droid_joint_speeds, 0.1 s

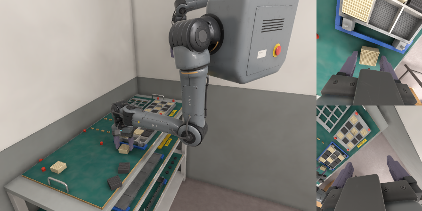R joints 121 22 -123 84 -73 30 149, 560 -173 399, 0 0 -100, 0 -100 0, 94. L joints -7 -5 25 106 -16 -97 -60, 357 364 42, 0 0 -100, -77 -64 0, 63. Torso joints 536. Base. Camera -454 726 656, 74 -53 -41, -59 -81 -3

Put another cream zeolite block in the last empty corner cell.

[0.00, 0.00, 0.00, 0.00, 0.00, 0.00, 0.00, 0.00, 0.00, 0.00, 0.00, 0.00, 0.00, 0.00, 0.00, 0.53, 0.000, 0.000, 0.000, 0.00]
